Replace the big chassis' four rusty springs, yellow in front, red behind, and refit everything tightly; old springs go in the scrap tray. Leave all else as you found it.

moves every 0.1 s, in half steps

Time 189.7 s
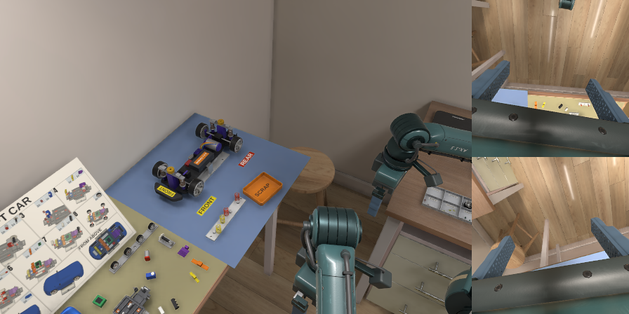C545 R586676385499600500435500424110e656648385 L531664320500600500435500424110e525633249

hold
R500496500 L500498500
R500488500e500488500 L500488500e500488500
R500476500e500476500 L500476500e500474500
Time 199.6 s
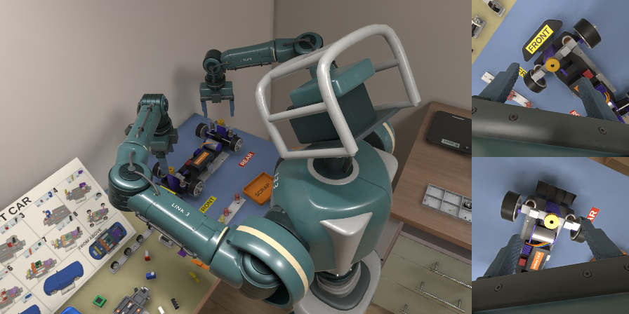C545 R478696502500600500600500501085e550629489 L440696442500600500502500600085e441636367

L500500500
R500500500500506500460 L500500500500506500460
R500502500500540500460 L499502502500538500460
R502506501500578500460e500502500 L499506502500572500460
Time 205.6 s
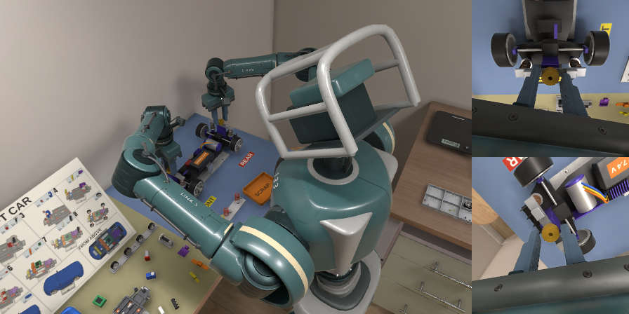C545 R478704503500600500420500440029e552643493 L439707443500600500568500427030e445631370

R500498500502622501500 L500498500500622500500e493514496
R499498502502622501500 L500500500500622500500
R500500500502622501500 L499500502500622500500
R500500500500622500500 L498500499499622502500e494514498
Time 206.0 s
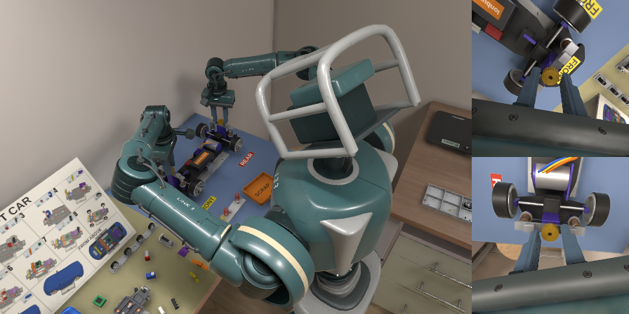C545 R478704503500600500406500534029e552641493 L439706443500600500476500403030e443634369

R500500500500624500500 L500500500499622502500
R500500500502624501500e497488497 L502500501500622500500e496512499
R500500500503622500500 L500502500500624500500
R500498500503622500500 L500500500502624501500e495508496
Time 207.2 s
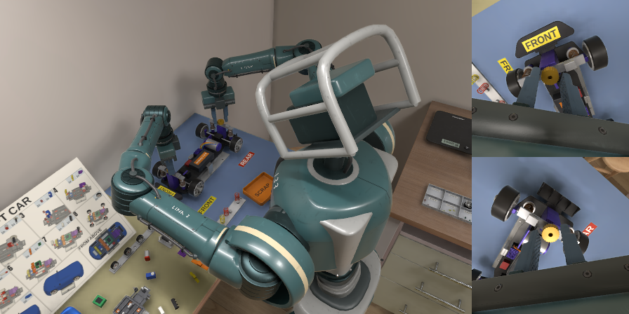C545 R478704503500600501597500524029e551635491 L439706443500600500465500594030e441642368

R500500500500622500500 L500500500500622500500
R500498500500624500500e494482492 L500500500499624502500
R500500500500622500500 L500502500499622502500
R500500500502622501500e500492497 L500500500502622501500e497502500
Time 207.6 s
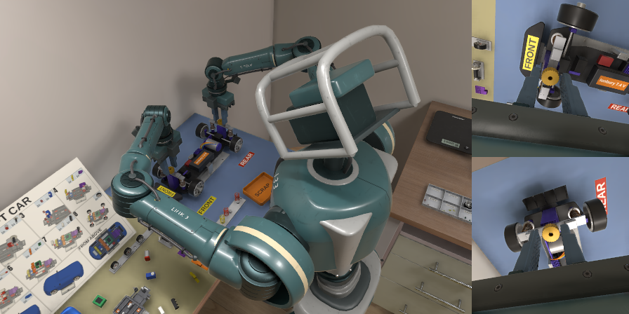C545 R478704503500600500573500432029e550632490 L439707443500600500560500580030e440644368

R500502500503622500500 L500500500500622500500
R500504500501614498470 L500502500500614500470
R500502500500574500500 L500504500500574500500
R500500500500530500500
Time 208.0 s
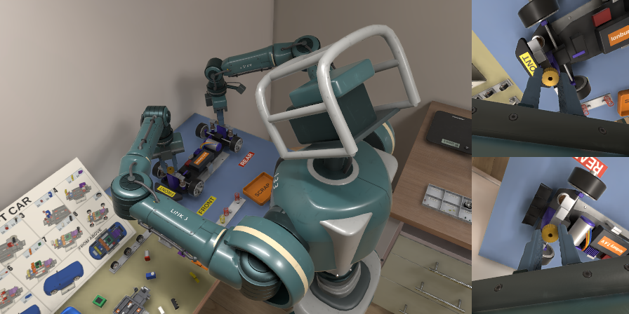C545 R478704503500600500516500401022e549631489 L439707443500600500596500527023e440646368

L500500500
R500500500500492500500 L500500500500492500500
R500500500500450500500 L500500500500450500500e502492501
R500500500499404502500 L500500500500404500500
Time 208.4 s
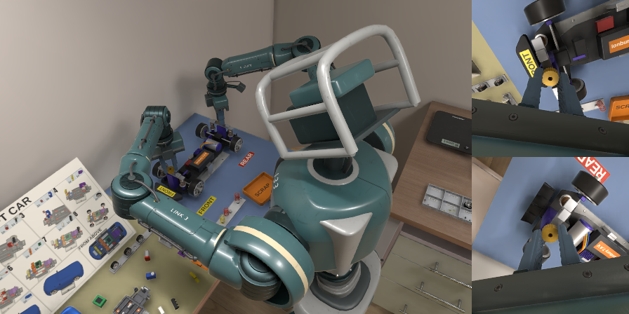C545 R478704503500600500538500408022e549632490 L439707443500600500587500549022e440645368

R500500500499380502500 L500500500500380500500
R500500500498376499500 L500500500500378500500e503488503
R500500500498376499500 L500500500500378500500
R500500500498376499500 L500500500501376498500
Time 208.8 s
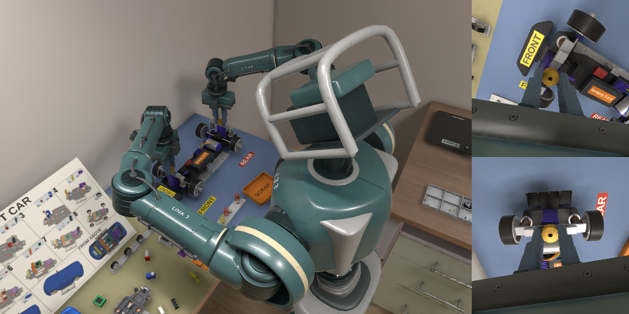C545 R478704503500600501596501472022e551635491 L439707443500600500517500598022e441643368

R500500500498376499500 L500500500501374498500e500494500
R500500500498376499500 L500500500501376498500
R500500500497376497500 L502500501501376498500e503486503
R500500500497374497500 L502500501501374498500
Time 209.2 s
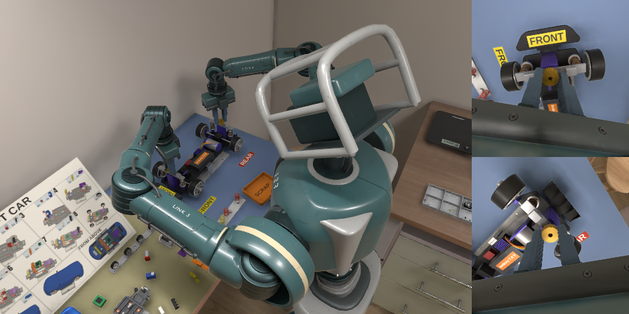C545 R478704503500600500582500557022e552638492 L439707443500600500434500575022e441641368

R500500500498376499500 L502500501501376498500
R500500500498376499500 L500500500501376498500e503488503
R500500500498376499500 L500500500501376498500
R500500500498376499500 L499500502501376498500
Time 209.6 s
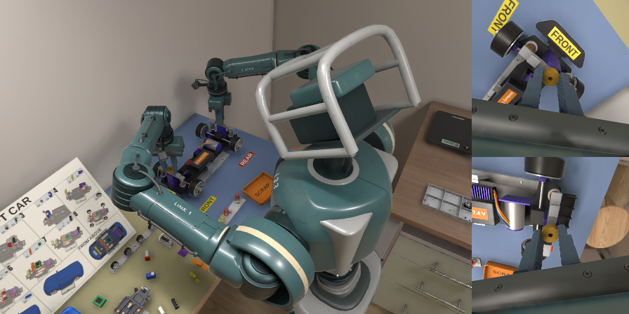C545 R478704503500600501518499598022e552640492 L439707443500600500400500506022e442639369

R500500500498376499500 L499500502501376498500e504486501
R500500500498374499500 L499500502501374498500
R500500500498376499500e500500500 L499500502501376498500
R500500500497376497500 L499500502501376498500
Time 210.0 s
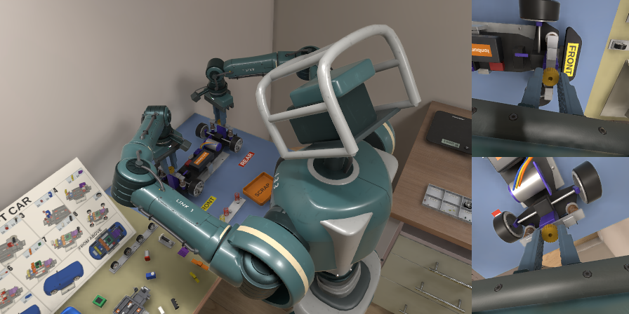C545 R478704503499600501426499567022e553642493 L439707443500600499441499419022e443636369

R500500500497376497500 L499500502501376498500e506486502
R500500500497376497500 L499500502501374498500
R500500500497376497500 L499500502501374498500e507482501
R500500500498376496500 L499500502503376500500
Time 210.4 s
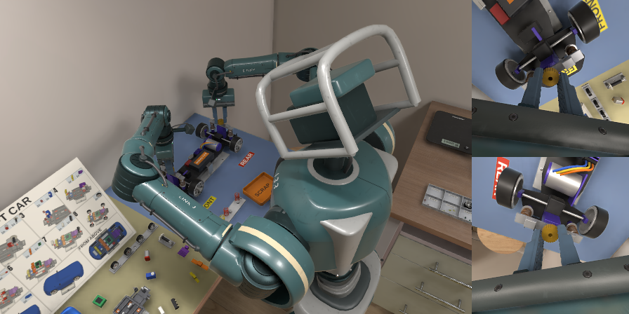C545 R478704503499600500401499485022e553643493 L440707443500600499527499404022e444633370

R500500500500374497500 L499500502503376500500e509480502
R500500500500374497500 L498500499502376501500
R500500500500376497500 L498500499502376501500
R500500500500384497500e496500499 L498500499500384500500e512480505
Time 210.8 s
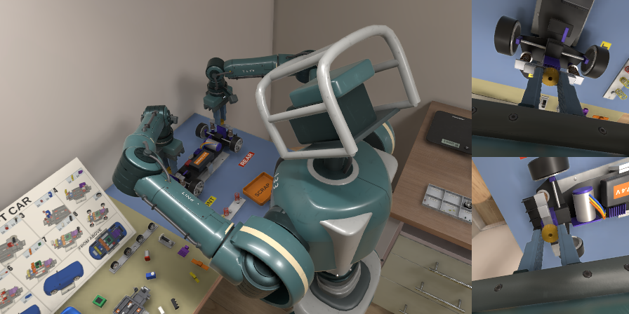C545 R478704503499600500450500414022e553645494 L439707443500600500592500460022e446630371

R500500500500424497500 L498500499500424500500
hold
R500500500500496500500
L498500499500500500500
hold
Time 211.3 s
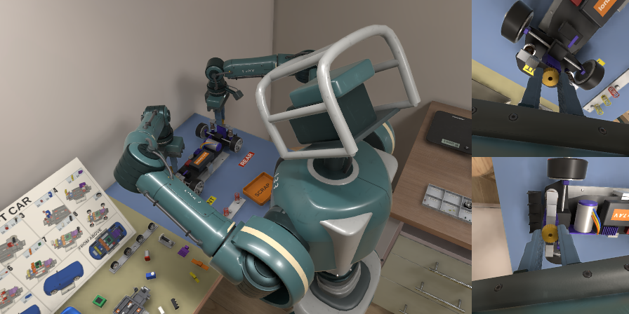C545 R478704503500600500471500404022e552645493 L439707443500600500598500482022e447628372

R500500500500508500510 L498500499500508500510
R500498500500550500508 L498500499500550500508
R500498500503596500500 L500498500500596500500
R500498500503618500500 L500498500500620500500e490514494
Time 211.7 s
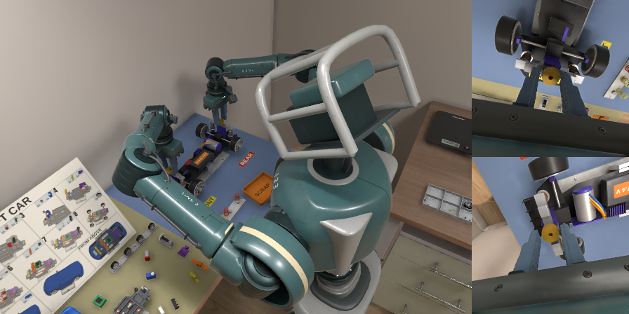C545 R478704503500600500432501427030e552645493 L439706443500600500581500441030e446630371

R500500500502622501500 L500500500502624501500
R500498500502624501500 L502500501502626501500
R500500500500624500500e498490499 L503500500500624500500e493516496
R499500502500626500500 L500500500499624502500
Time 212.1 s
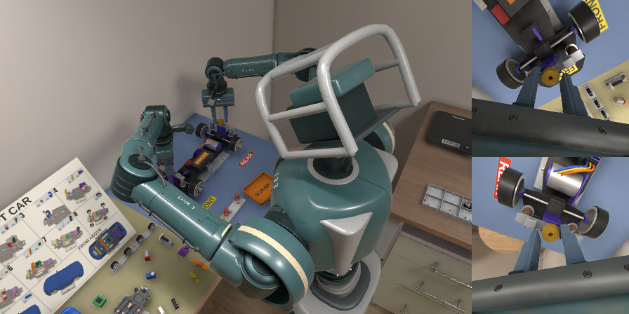C545 R478704503500600500400500507030e552643493 L439706443500600500504500400030e444633370

R499500502502626501500 L500500500499624502500
R500500500503624500500 L500500500500624500500e494514498
R500500500502624501500 L500500500500624500500
R500500500502624501500e500486497 L500500500500624500500
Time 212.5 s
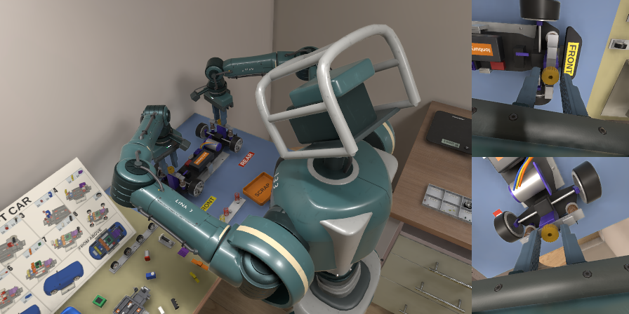C545 R478704503500600500443500582030e552642493 L439706443500600500425500434030e443636369

R502500501500624500500 L500502500500624500500e496514499
R500498500500624500500 L500498500502624501500
R498498499502624501500 L500500500502624501500e496510499
R498500499503624500500 L500500500499624502500
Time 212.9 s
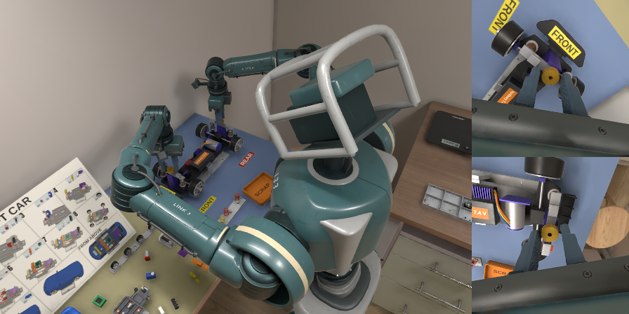C545 R478704503500600500529500596030e552639492 L439706443500600500402500517030e441639368

R500502500501624498500 L500500500499626502500e499510502
R500500500500624500500 L500500500500624500500
R500500500502624501500 L500500500500624500500e497510497
R500500500502626501500 L500500500502624501500
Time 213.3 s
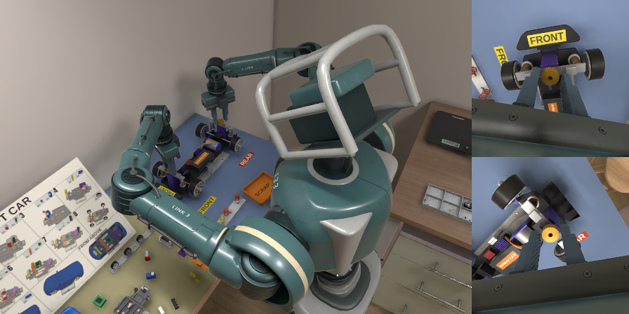C545 R478704503500600500593500537030e551638492 L439706443500600500452500588030e441642368

R500500500501626498500 L500500500502626501500e497506497
R502500501501624498500 L500500500499624502500
R500498500502622501500e497482495 L500500500499624502500e500504503
R500500500502624501500 L502500501500624500500
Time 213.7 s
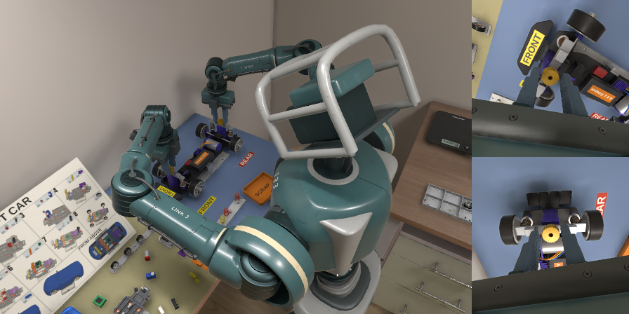C545 R478704503500600500587500451030e551635491 L439706443500600500539500592030e441643368

R500500500502624501500 L500500500502624501500
R500502500501624498500 L498502499502624501500e497504497
R500502500500616500470 L500504500500616500470
R500502500500574500500 L499502502500574500500
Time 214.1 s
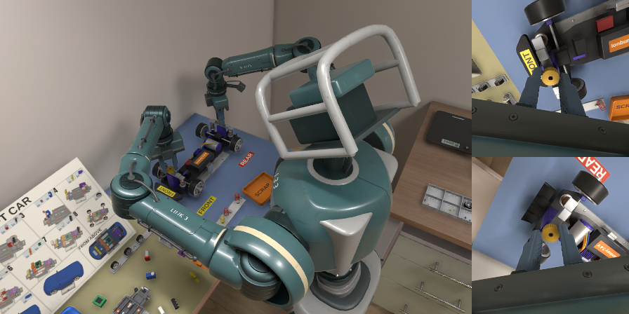C545 R478704503500600500522500402022e550633490 L439707443500600500594500533023e440645368

R500500500500530500500 L500502500500530500500
hold
R499500502500492500500 L500500500500492500500
R500500500500450500500 L500500500500450500500
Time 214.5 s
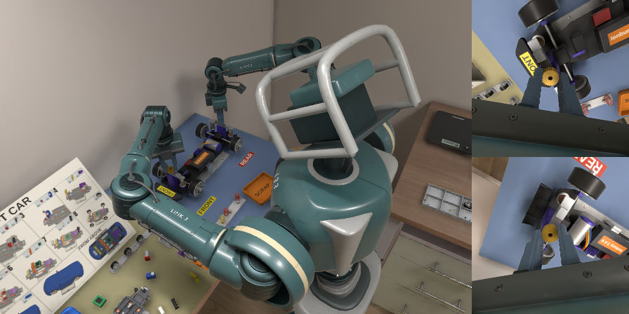C545 R478704503500600500521500402022e550633490 L439707443500600500595500532022e440645368

R500500500500404500500 L500500500500404500500e502492501
R500500500500380500500 L500500500500380500500
R500500500497376500500 L500500500500376500500e503488503
R500500500498376499500 L500500500500376500500
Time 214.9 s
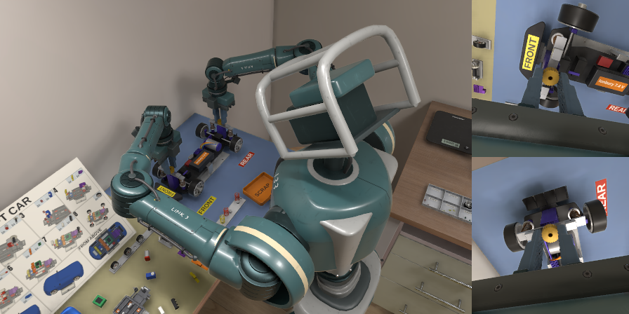C545 R478704503500600500587500451022e551635491 L439707443500600500538500592022e440644368

R500500500498374499500e502504501 L500500500500374500500
R500500500498376499500 L500500500501376498500
R500498500498376499500 L500498500501376498500e502490501
R500498500498376499500 L500498500501376498500
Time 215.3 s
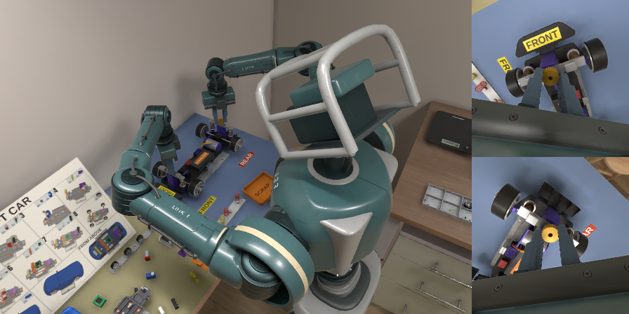C545 R478704503499600500593500538022e552637492 L439706443500600500452500588022e441642368

R500498500498376499500 L500498500501376498500e503486500
R500498500498376499500 L500498500501376498500
R500498500498376499500 L500498500501374498500
R500498500498376499500 L500498500501376498500e503488503
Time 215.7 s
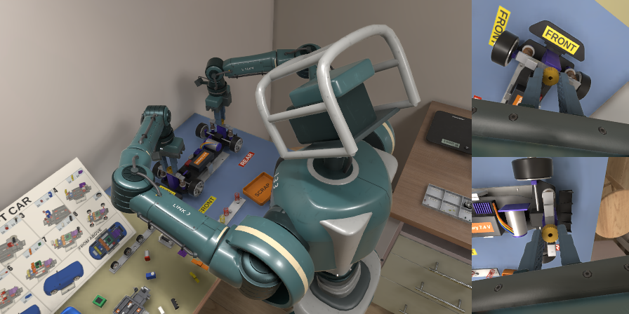C545 R478704503500600500528500596022e552640492 L439706443500600500401500517022e441640368

R500498500498376499500 L500498500501376498500
R500498500498376499500 L500498500501376498500e504484501
R500498500497376500500 L500498500501376498500
R500498500497376500500e502502501 L500498500501376498500e506484502
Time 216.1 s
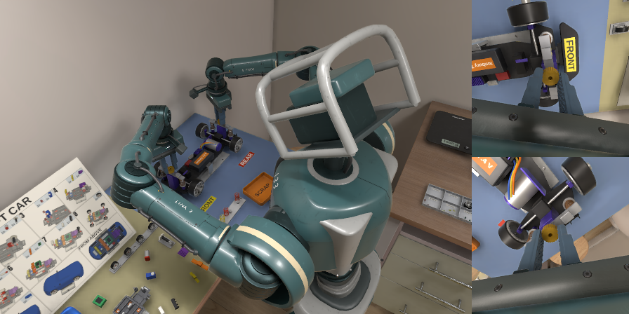C545 R478704503499600501443499582022e552642493 L439706443499600500425499434022e442637369

R500498500498374499500 L500498500501374498500
R500496500498374499500 L500498500501374498500
R500496500498376499500 L500498500501376498500e506484502
R500496500497376497500 L500496500501376498500
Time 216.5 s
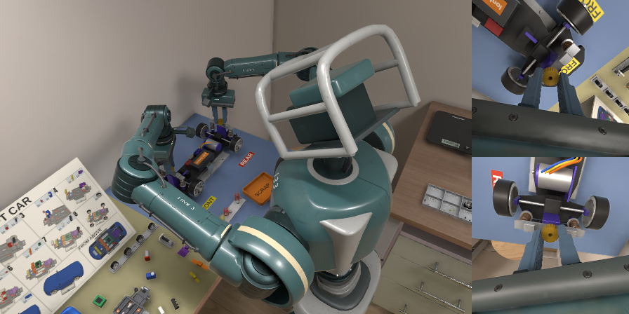C545 R478704503499600501402499518022e553643493 L439706443500600499494499400022e444634370

R500496500498376496500 L500496500503376500500e507480501
R500496500500376497500 L500496500503376500500
R500496500500376500500 L500496500503376500500e510476504
R500496500500374500500 L500496500502376501500
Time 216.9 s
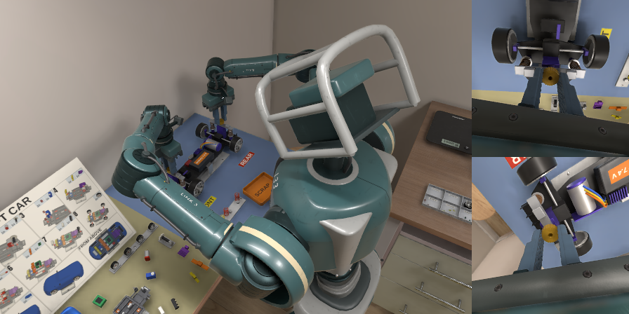C545 R478704503500600500433500426022e553645493 L439706443500600500581500442022e445631371

R500496500500382500500 L500496500502384501500
R500496500500426500500 L500496500502426501500
R500496500500472500500 L500496500500470500500
hold
